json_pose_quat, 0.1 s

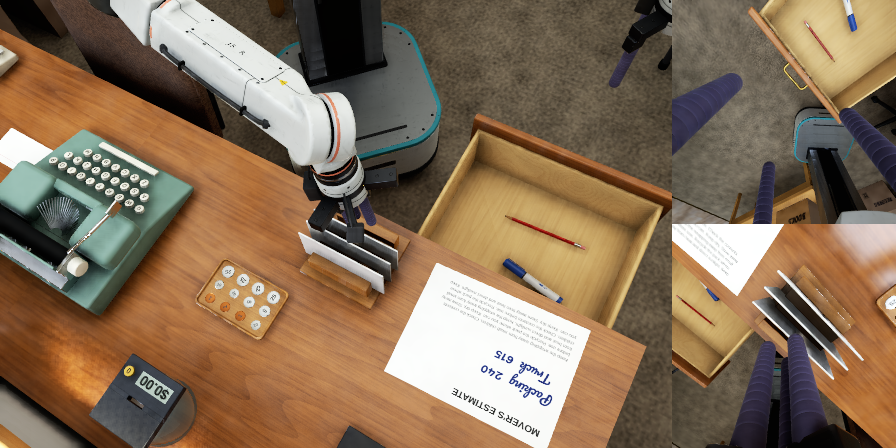R 743 -129 326, 12 13 -98, 71 -70 0, 18. L 637 380 392, 0 0 -100, 28 -96 0, 116. Camera 1134 -178 1184, -42 1 -91, 24 97 -10
{"right": {"position": [0.743, -0.129, 0.326], "rotation": [0.036, -0.919, -0.384, -0.081], "gripper": 0.018}, "left": {"position": [0.637, 0.380, 0.392], "rotation": [0.000, -0.990, -0.139, 0.000], "gripper": 0.116}}

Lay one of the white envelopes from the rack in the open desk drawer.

{"right": {"position": [0.743, -0.129, 0.322]}}
